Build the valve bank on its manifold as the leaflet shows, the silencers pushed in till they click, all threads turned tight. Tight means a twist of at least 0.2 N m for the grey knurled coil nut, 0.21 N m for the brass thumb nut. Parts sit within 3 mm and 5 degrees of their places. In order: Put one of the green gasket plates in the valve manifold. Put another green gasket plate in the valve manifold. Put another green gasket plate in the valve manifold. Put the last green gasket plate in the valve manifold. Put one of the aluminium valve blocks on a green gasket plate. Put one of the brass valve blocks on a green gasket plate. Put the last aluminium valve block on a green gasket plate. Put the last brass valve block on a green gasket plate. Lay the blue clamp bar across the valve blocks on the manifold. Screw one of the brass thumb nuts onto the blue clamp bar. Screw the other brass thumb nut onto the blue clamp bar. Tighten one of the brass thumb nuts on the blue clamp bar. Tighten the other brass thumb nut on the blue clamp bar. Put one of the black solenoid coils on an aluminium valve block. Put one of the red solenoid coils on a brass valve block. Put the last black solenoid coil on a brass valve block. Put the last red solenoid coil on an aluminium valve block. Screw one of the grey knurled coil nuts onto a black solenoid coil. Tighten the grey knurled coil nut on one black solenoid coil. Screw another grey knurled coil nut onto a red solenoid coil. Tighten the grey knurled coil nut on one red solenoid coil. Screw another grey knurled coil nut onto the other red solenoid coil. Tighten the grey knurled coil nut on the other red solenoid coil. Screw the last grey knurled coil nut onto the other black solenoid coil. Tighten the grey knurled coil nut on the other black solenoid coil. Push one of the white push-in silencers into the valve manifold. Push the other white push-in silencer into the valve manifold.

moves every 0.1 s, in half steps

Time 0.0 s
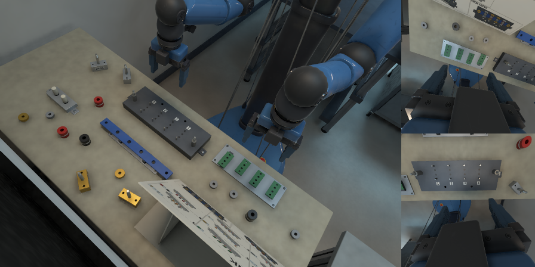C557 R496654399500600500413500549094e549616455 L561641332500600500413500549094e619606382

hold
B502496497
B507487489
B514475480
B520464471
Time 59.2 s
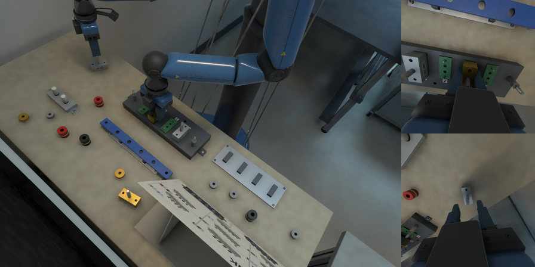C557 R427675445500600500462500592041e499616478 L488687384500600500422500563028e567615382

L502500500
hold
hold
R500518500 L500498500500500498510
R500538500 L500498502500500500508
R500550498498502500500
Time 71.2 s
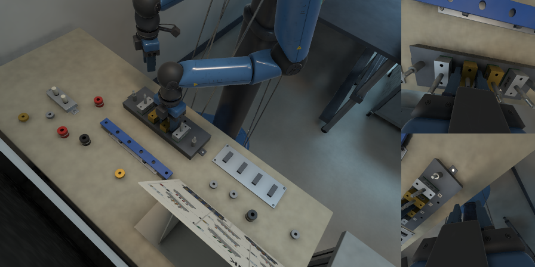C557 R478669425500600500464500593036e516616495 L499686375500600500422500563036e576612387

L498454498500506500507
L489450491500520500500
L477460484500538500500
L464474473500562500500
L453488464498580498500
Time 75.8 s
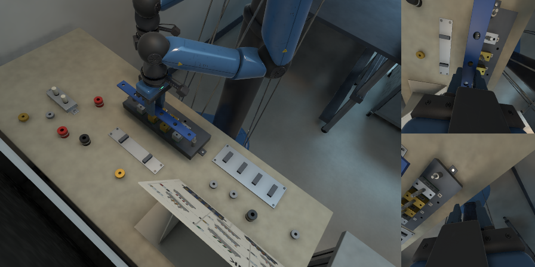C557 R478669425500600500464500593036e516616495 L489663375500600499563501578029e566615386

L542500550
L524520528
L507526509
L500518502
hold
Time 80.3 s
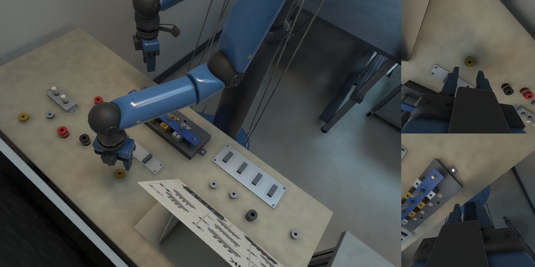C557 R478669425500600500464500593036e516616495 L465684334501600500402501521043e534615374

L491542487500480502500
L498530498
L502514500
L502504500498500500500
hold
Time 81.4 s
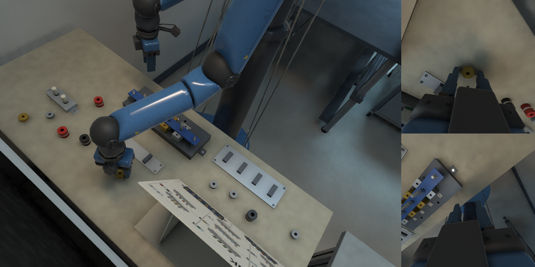C557 R478669425500600500464500593036e516616495 L464694332500600500401500515043e530615372

hold
L500502500
hold
L500500500500500500476
hold
hold
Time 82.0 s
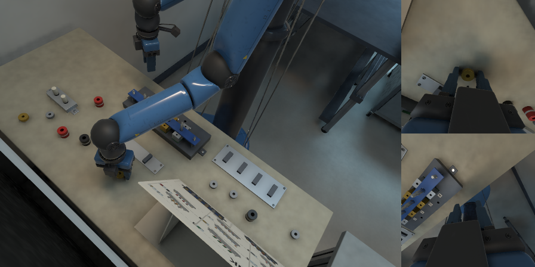C557 R478669425500600500464500593036e516616495 L464695332500600500401500515043e530614372

L500500500
hold
hold
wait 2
R485500513 L502478500
R466500525 L502454504500498500500
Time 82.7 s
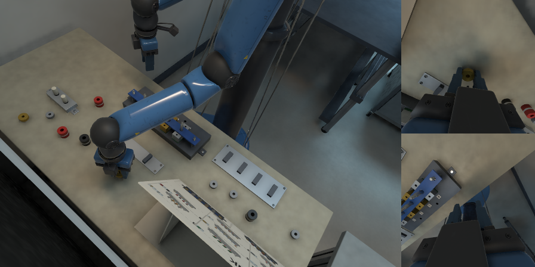C557 R476669427500600500464500593036e516616495 L464692332500600500401500515029e530615372

R446500539 L504438526500482500500
R433500550 L507434553500462500500
R427498556 L511444577500444500500
R425498556 L512458589502434500500
R431500550 L511470583502438500500
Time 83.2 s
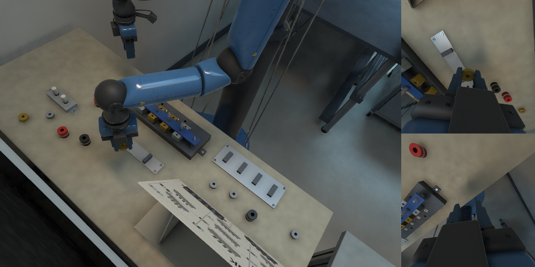C557 R457669440501600499464501593036e519616491 L466677349500600499404499470029e540617379

R442500541 L510476571502446500500
R459500529 L508484551502462500500
R474500518 L505490531502476498500
R487500509 L503494516
hold
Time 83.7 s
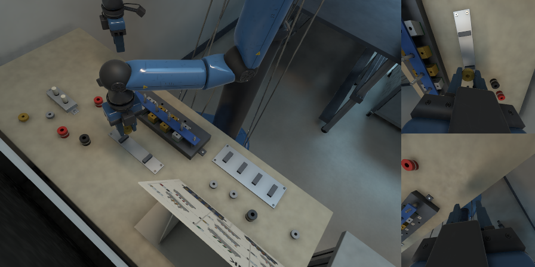C557 R449669446500600499464501593036e517617488 L468674359500600500415500447029e544617382

hold
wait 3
R502498498
hold
hold
hold
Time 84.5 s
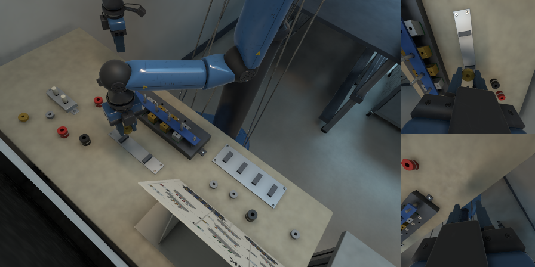C557 R449669446500600500464500593036e517617488 L468674359500600500415500447029e544617382

B500500502
B500499510
B500497522
B500495533
B501494543
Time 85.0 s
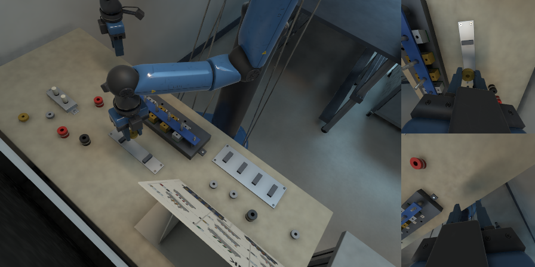C557 R449669439500600500457500590036e513617487 L474674355500600500419500441029e547617383

B501493552
B501493560
B502492567
B502491572
B501490575
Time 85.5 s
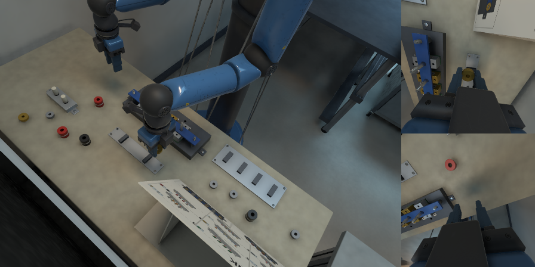C557 R449669421500600500438500579036e501617481 L492674344500600500434500424029e559617388

B501490577
B502490576
B502491574
B502491571
B501492565
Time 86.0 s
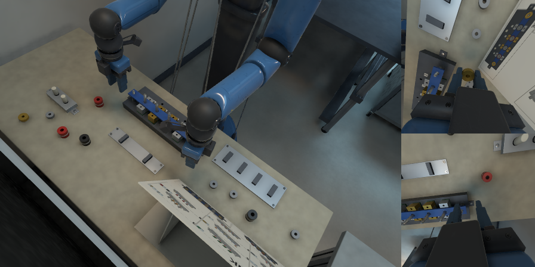C557 R455669398500600500418500558036e488617471 L519674337500600500459500409029e570617397

B501493558
B501494550
B501494540
B500496530
B500498519
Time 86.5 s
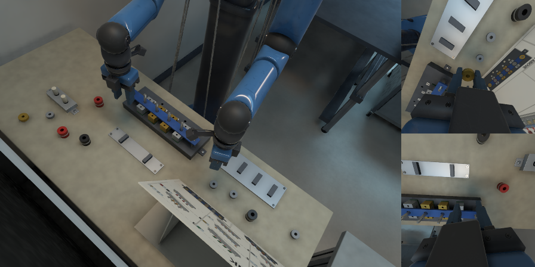C557 R463669385500600500409500542036e482617462 L536674336500600500476500403029e576617405

hold
hold
hold
hold
hold
R478502500500502500507 L489490515500488500500
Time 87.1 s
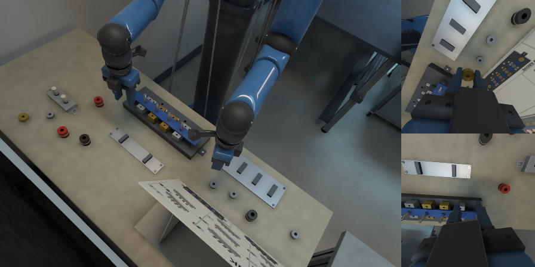C557 R463669384500600500409500541036e482617462 L537674336500600500477500403029e576617405

R454506498500504500500 L477478530500472500500
R430510496500506500500 L464466547500456500500
R412512496500508500500 L453458560500444500500
R404512498500508502500 L448456568500438500500
R402512495500508502500 L448460566500440500500
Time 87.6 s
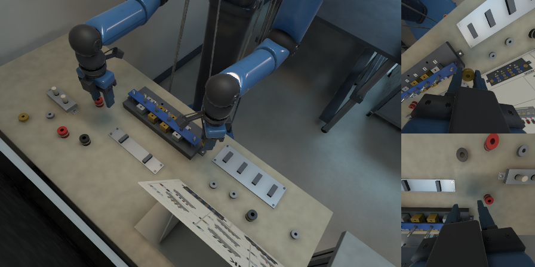C557 R444671383501600500412501547043e480617454 L526665349500600499520499402029e578617409

R402512495500508502500 L459486553502452500500
R400512495500510502500 L471514538502464500500
R400512495502510502500 L484526521502480502500
R400512495502508500500 L495526506
R402512495500508500500 L500516500500498500500
